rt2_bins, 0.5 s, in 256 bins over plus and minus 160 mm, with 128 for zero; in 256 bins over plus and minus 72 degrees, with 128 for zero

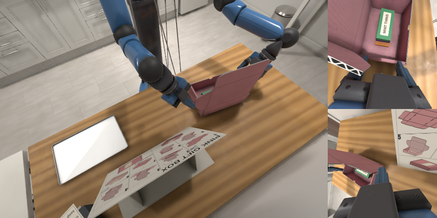R 586 -137 182, 36 47 -80, 36 -87 -35, 0. L 548 205 85, -9 -54 -84, -99 16 0, 80. Base. Camera 811 -344 692, -45 19 -87, 49 87 -6

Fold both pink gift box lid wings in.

0 120 136 127 128 128 128 254 127 128 123 128 128 128 37 128 128 128
